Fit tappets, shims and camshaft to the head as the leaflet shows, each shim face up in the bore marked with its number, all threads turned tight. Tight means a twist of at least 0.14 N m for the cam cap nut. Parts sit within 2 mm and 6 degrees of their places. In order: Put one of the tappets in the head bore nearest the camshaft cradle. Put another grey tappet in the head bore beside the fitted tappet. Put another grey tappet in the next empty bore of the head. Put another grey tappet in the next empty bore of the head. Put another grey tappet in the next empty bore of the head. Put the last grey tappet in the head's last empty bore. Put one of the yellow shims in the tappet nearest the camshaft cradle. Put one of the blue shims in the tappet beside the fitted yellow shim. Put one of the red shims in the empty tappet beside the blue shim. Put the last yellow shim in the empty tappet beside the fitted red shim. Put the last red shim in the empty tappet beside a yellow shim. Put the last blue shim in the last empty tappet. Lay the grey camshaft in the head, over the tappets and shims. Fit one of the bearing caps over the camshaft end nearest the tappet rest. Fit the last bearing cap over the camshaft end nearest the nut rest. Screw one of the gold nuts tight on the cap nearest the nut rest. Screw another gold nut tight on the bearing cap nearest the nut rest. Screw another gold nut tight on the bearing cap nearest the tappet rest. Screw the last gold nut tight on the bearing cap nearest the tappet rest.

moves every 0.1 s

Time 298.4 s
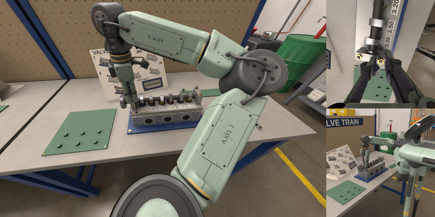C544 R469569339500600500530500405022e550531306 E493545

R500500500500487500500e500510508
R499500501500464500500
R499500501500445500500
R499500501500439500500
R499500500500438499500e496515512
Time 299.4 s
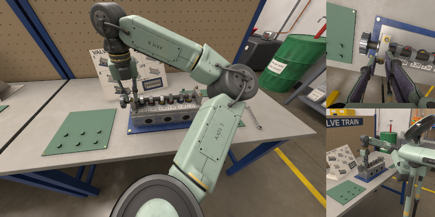C544 R469569339500600500589500545022e549541315 E493545

R499499499500437500500e500500501
R499500499500438500500e500502501
R500501499500437500500e500500499
R500500499500438500500e501496497
R501499499500438500500e501499499
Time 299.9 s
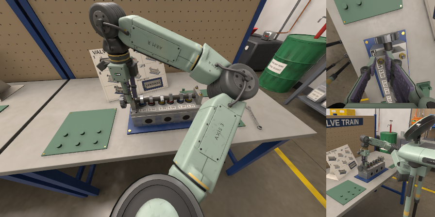C544 R468569339500600500500500600022e549541314 E493545

R501500498500438500500e500501501
R501501499499438500500e500500500
R501500499499438500500e500500500
R501500500500439500500e500500499
R501500500500437500500e501500499
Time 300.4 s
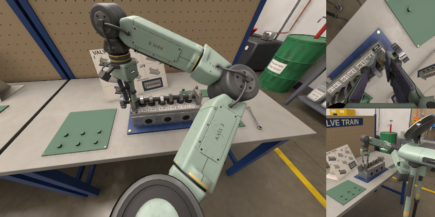C544 R469569338500600500411500546022e549542314 E493545

R501500500500439500500e501498498
R501499500500437500500e501500500
R501500501500437500500e500503502
R501500501500438500500e500501501
R501501501500452500500e500502501
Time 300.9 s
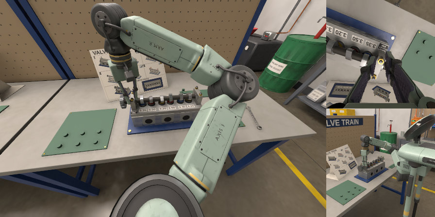C544 R469569339500600500412500453022e549542314 E493545

R500500500500474500500
R500500500500492500500
hold
hold
R500500500500500500488
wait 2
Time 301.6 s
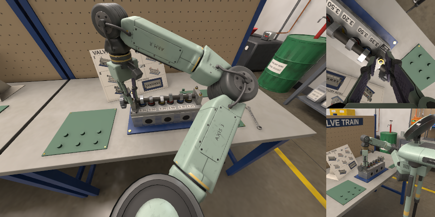C544 R469569339500600500433500426022e549543315 E493545

hold
hold
hold
hold
hold
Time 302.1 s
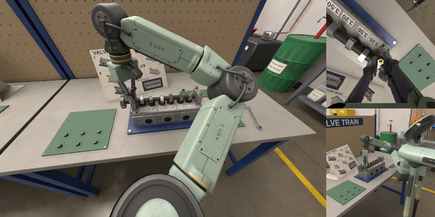C544 R469569339500600500433500426013e549543315 E493545

hold
R500500500500501500497
R500500500500513500497
R500500500500536500497
R499500499500554500506e503471480
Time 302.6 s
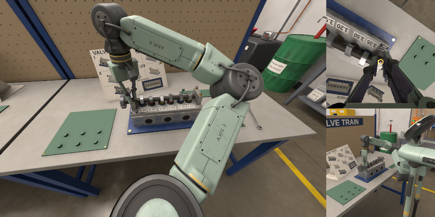C544 R469569339500600500413500450013e550540313 E493545

R499500499500562500500e502476483
R499500500500563499500e500485489
R499500500500563500500e499495497
R499500500500561500500e499499500
R499500500501562500500e499501502
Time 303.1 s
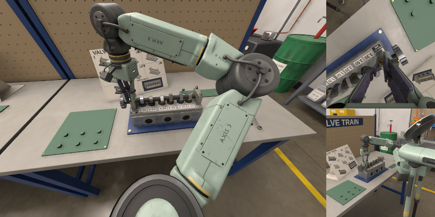C544 R469569338500600500416500554013e550533308 E493545

R499500500500562500500e499502502
R500500501500562500500e499498499
R500500501500563500500e499498499
R500500501500563500500e499501502
R500500501500561500500e499502502
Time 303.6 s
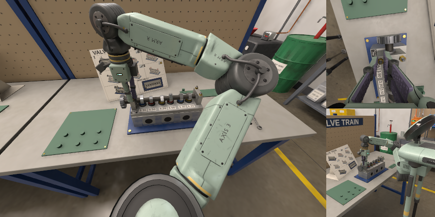C544 R468569339500600500510500599013e550533309 E493545

R500500501500562500500e500497498
R501500501500561500500e500497498
R501500500500562500500e500501501
R501500500500562500500e500502501
R501500500500563500500e500502501
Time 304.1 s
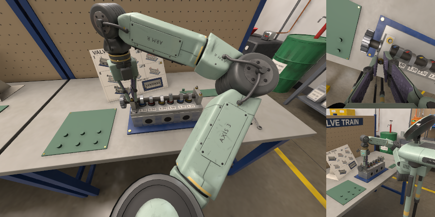C544 R469569339500600500593500537013e550533308 E493545

R501500500500563500500e500499499
R501500500500561500500e500500500
R501500500500561500500e500499499
R501500499500561500500e500500500
R501500499500563500500e500498498
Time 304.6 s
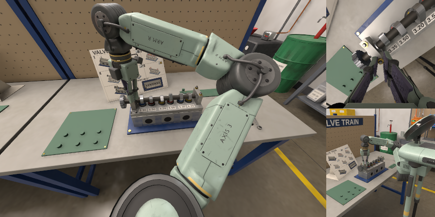C544 R469569339500600500583500444013e550533308 E493545

R501500499500562500500e500499499
R500500499500549500500e500497498
R500500500500526500500
hold
R500500500500501500500
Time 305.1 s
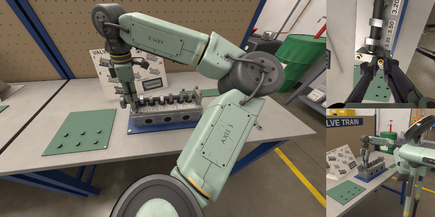C544 R469570339500600500531500405013e550532307 E493545

hold
hold
R500500500500500500510
R500500500500500500508
hold
hold
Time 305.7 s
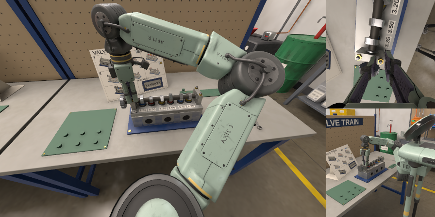C544 R469570339500600500530500405021e551532307 E493545

hold
hold
R500500500500487500500
R499500501500464500500
R499500501500446500500e496529522
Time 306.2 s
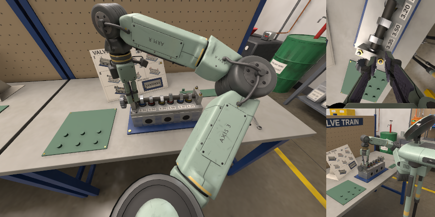C544 R469569339500600500559500419021e550535309 E493545

R499500501500439500500e495527520
R499500500500438499500e496516512
R499500500500438499500e497502503
R498500500500438500500e499498500
R499500500499437500500e499501501
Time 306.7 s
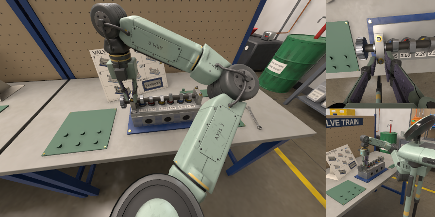C544 R469569340500600500599500515021e549542315 E493545

R499500499500439500500e499501501
R499500499500439500500e500500500
R500500499500439500500e501495497
R500500499500438500500e500498499
R500500499500438500500e500500500
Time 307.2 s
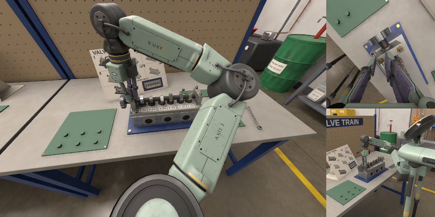C544 R468569339500600500543500590021e549541314 E493545

R499500499500438500500e500500500
R500500498500439500500e500502501
R501500498500437500500e500502501
R501500499500437500500e501500499
R501500500500437500500e501496497
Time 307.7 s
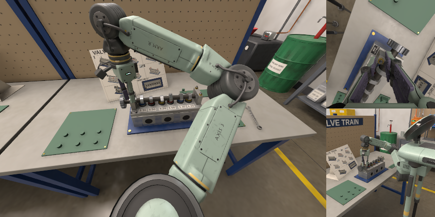C544 R469569338500600500432500573021e549542315 E493545

R501500500500438500500e501499499
R501500500500437500500e500501501
R501501500500438500500e500500500
R501500500500438499500e500500500
R501500500500439499500e499503502
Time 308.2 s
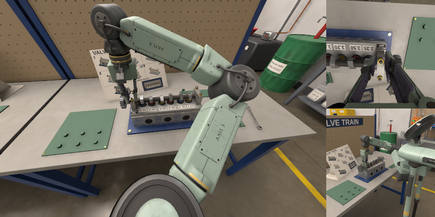C544 R469570338500600500404500472021e549542314 E493545

R501500501500438500500e500501500
R501500501499451500500e500502501
R501500500500475500500
hold
hold
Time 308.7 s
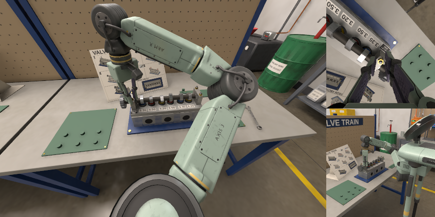C544 R469570339500600500433500426021e549543315 E493545

hold
R500500501500500500489
hold
R500500500
hold
hold
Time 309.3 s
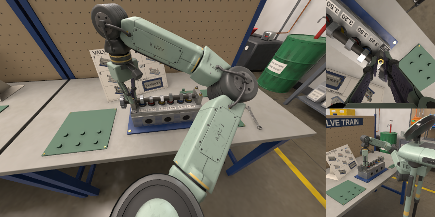C544 R469570339500600500433500426013e549543315 E493545

R500499500500500500497
R500499500500513500497
R500499500500536500497
R500499499500555500497e503471480
R499499499500562500497e502471480
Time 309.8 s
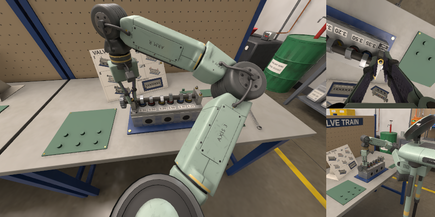C544 R469570339500600500413500450013e550537311 E493545

R499499500500563500506e500483489
R499499500500562500500e499494497
R499499500500562500500e498500501
R499499500500562500500e498502502
R499499500500562500500e499499500
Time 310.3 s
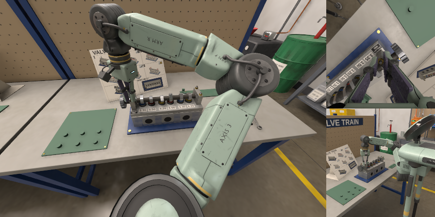C544 R469569338500600500423500563013e550533308 E493545

R499499501500562500500e499498500
R500499501500562500500e499500501
R500499501500561500500e499501501
R500499501500561500500e499502502
R500500501500562500500e500498499
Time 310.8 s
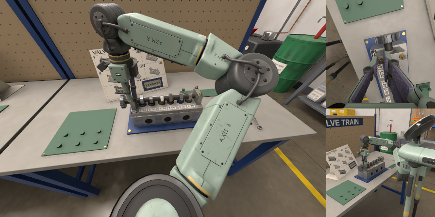C544 R468570339500600500520500598013e550533309 E493545

R500500501501562500500e500498499
R500500501501563500500e500501501
R501500501500561500500e500502501
R501500501500561500500e500497498
R501500500500563500500e500498498
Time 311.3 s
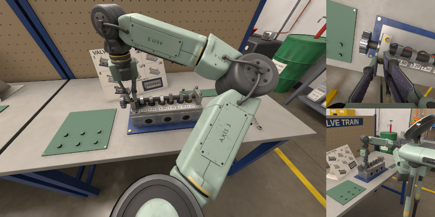C544 R469570339500600500593500538013e550533308 E493545

R501500500500562500500e500502501
R501500500500562500500e500502501
R501500500500561500500e500501501
R501500500500563500500e500498499
R501500500500563500500e500500499
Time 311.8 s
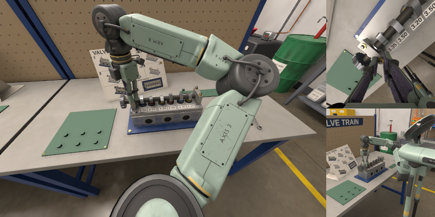C544 R469570339500600500568500427013e550533308 E493545

R501500500500548500500e500498498
R500500500500527500500
hold
hold
hold
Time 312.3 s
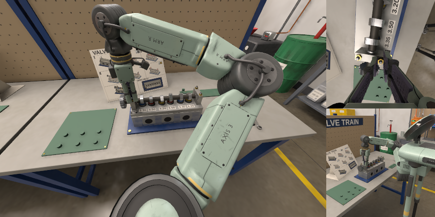C544 R469570339500600500530500405013e550532308 E493545

R500500500500500500510
R500500500500500500508
hold
hold
hold
hold
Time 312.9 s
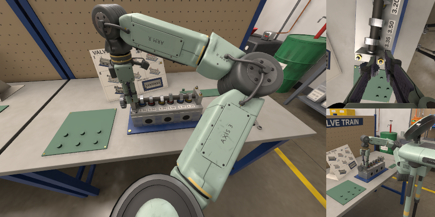C544 R469570339500600500530500405021e550532307 E493545

R500500501500487500500
R500499501500463500500
R499500501500446500500e496528521
R499500500500439500500e495525519
R498501500500438500500e496512510
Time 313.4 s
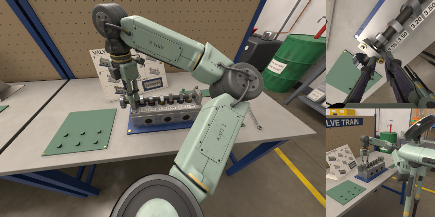C544 R469570339500600500582500443021e549541314 E493545

R499500500500439500500e498501502
R499500500500437500500e499496498
R499500500500439500500e498498500
R499500499500439500500e499502502
R499500499500438500500e499501501
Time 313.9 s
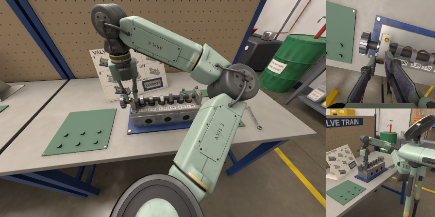C544 R469570339500600500589500546021e549542315 E493545

R499500499500438500500e500499499
R500500499500439500500e500501501
R500500499500438500500e500501501
R500500499500437500500e501500499
R500500499500438500500e500501500
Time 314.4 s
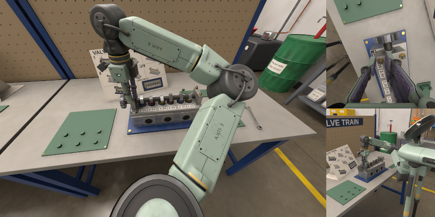C544 R468570339500600500511500599021e549542315 E493545

R500500499500438500500e501501500
R501500499500437500500e501497498
R501500499500439500500e502497497
R501500499499438500500e501501500
R501500500499438500500e500503502
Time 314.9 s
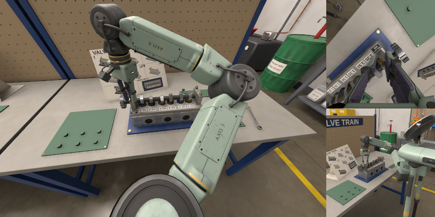C544 R469570338500600500412500547021e549542314 E493545

R501500500500438500500e501501500
R501500500500438500500e501497497
R501500500500437500500e500499499
R501500501500437500500e500501501
R501500501500451500500
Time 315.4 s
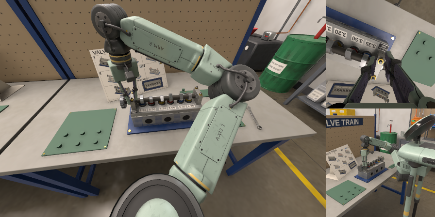C544 R469570339500600500418500442021e550542314 E493545

R501500500500475500500
hold
hold
hold
R500500500500501500479
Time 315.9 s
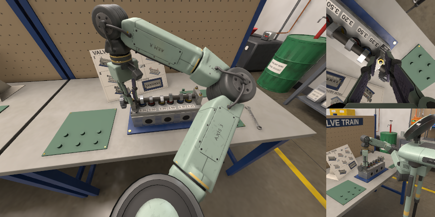C544 R469570339500600500433500426021e549544316 E493545

R499500500500504500500
R499500500500522500500e502486491
R499500500500543500500
R499500500500555500500
R499500500500556500500e501479485
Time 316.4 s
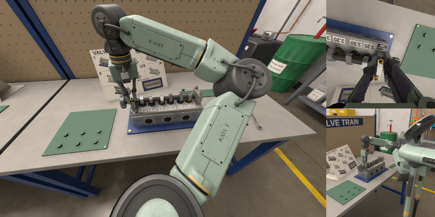C544 R469570339500600500406500467013e550537311 E493545

R499500500500556500500e500488492
R499500500500556500500e499496498
R499500500500556500500e499499500
R499500500500557500500e499498499
R499500500500557500500e499499500
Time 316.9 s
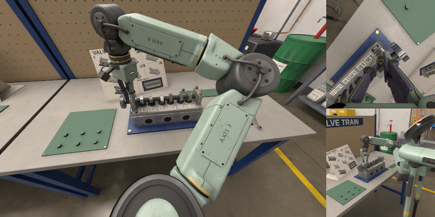C544 R468570339500600500427500569012e550533308 E493545

R499500500500556499500e499502502
R500500501500555499500e499504504
R500500501500556500500e500498499
R500500501501557500500e500498499
R500500501501557500500e500501500
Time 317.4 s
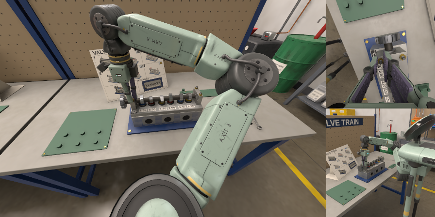C544 R468570339500600500508500600012e550533309 E493545

R500500501500557500500e500502501
R500500501500557500500e500500500
R500500501500557500500e500499499
R501500501500556500500e500499499
R501500500500557500500e501499499
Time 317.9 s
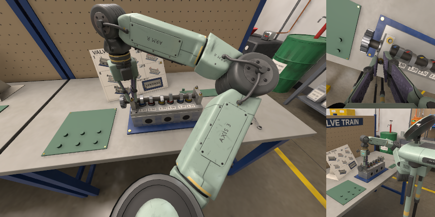C544 R469570339500600500592500539012e550533309 E493545

R501500500501555500500e501503502
R500500500501544500500e500501501
R500500500500534500500
R500500500500527500500e500500500
R500500500500526500500e500503502
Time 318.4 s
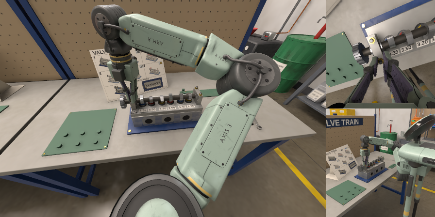C544 R469570340500600500596500473012e550533308 E493545

R500500500500526500500
R500500500500525500500e500496497
R500500500500516500500
hold
hold
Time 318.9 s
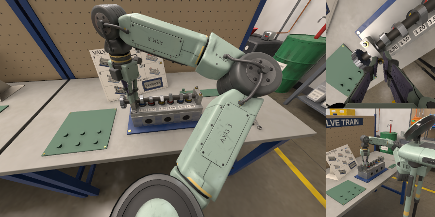C544 R469570339500600500585500448012e550532308 E493545

hold
R500500500500501500510
R500500500500501500508
hold
hold
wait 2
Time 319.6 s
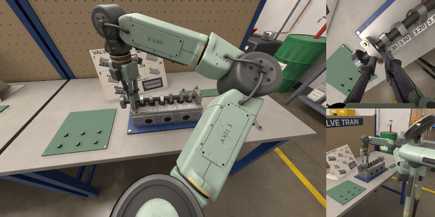C544 R469570339500600500585500447020e550532308 E493545

R500492500
R499484500
R496476498
R490474496500500500540e487492504
R477479489500500500540e479500515
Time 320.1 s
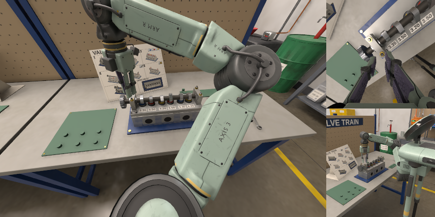C544 R466560338500600500584500447024e547529308 E493545

R464488483500500500540e472499519
R455496479500500500540e465499521
R452498477500500500540e461499521
R453499478500500500540e461497516
R456499479500500500540e462498515
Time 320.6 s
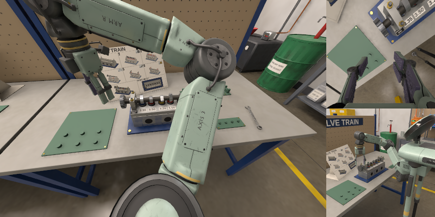C544 R444558327501600500585499447066e530528317 E493545

R467499484500500500539e468504514
R479500490e479506511
R490500496
hold
hold
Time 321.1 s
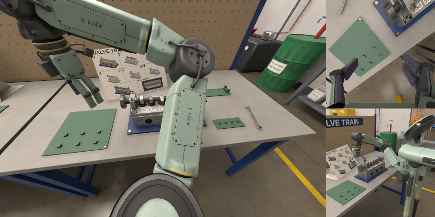C544 R436558324501600500584499447100e519529321 E493545

R500500500
hold
hold
hold
hold
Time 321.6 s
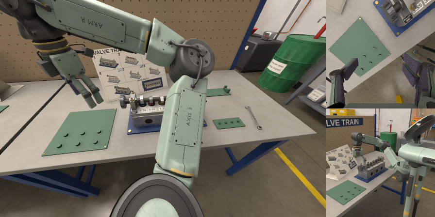C544 R436558324501600500585500447100e520529321 E493545

hold
hold
hold
hold
hold
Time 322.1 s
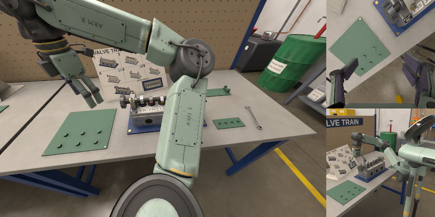C544 R436558324501600500585500447100e520529321 E493545

done
